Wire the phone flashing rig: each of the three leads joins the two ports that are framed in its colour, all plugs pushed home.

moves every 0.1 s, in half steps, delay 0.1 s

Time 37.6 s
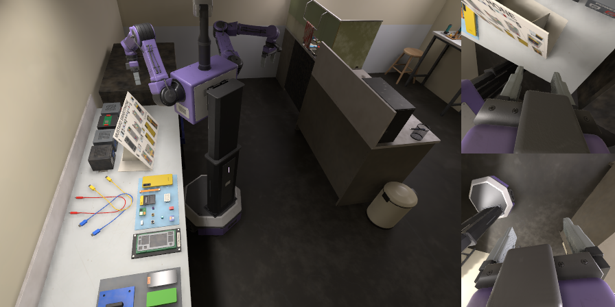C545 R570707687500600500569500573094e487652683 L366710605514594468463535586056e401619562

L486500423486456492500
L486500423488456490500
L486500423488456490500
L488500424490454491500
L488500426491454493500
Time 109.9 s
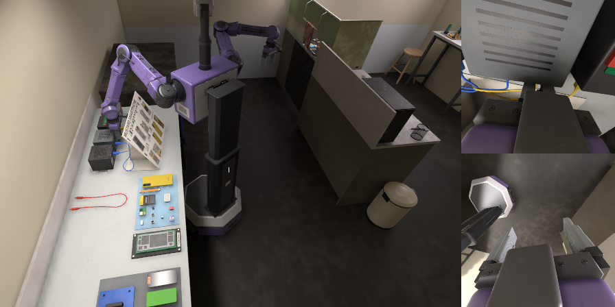C545 R571708687500600500569500573094e487652683 L337776554501600501481500598014e374648572

L488500499499500504500
L496500501
L502500501
hold
hold
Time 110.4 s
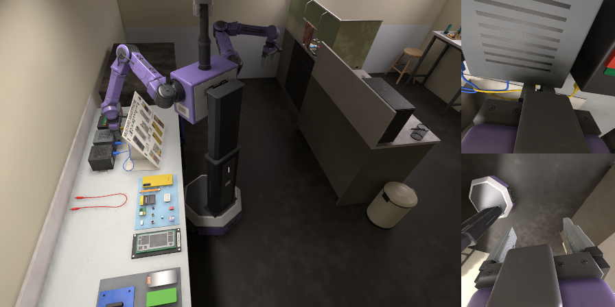C545 R570707687500600500569500573094e487652683 L337776554500600500481500598014e374648572

hold
hold
hold
L502500501500500500518
L500498500
L500492500
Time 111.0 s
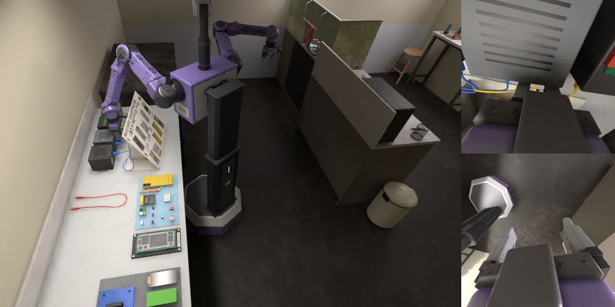C545 R570707687500600500569500573094e487652683 L338776554500600500481500598032e375647572

L500482500
L507472498
L514466494500498500500
L522470475500494500500
L526480451499488502500e502474478
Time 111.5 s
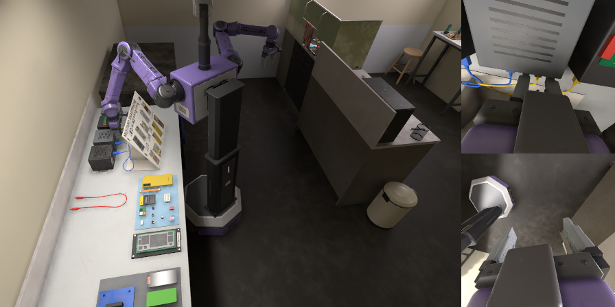C545 R570707687500600500569500573094e487652683 L339771553500600500481500598032e377644572

L528490416499480502500
L529498390499474502500
L528500371499470502500
L530502363499470502500e457486403
L533502362498468501500
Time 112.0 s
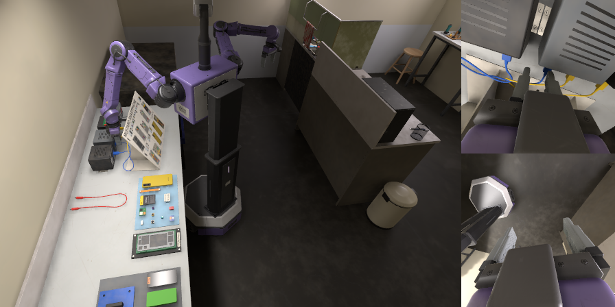C545 R570707687500600500569500573094e487652683 L345769533498600500464500593032e373639560

L535502362498470501500
L529500367498474501500
L526502370498482501500
L522510379498494501500e478516417
L516516390498506501500e478524423
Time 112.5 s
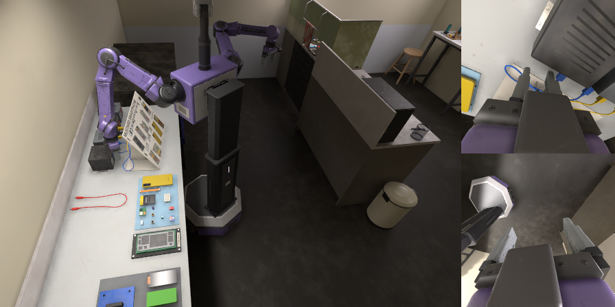C545 R571707687500600500569500573094e487652683 L351769504497600498448500585032e366637538

L497518399498516501500e478532440
L473514403498522501500e478536452
L447508400499526502500e477544462
L430506395499530502500e477550464
L416506391499530502500
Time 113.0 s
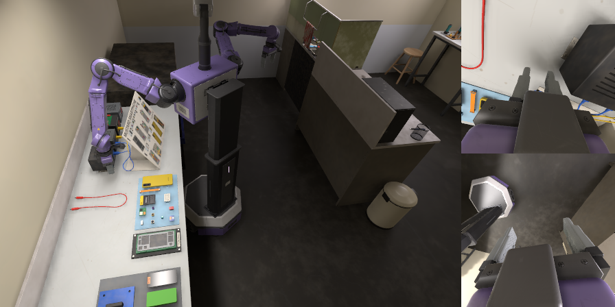C545 R571707687500600500569500573094e487652683 L347773482496600499460500591032e361644525

L413506388498530501500
L411506390497530503500
L413506390499528504500
L419508398499526504500
L428508409499524504500e500572435
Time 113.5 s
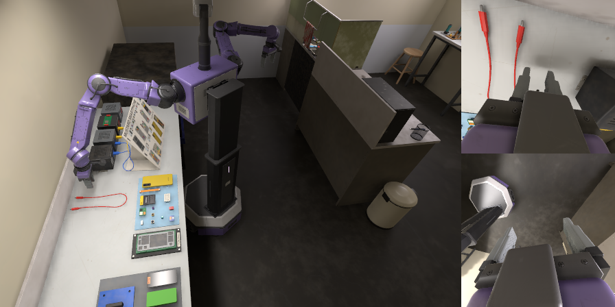C545 R570707687500600500569500573094e487652683 L328774458495600499481500598032e357658513

L444510432499518502500e503560451
L461508454499512502500
L477506477
hold
L496500499499502502500
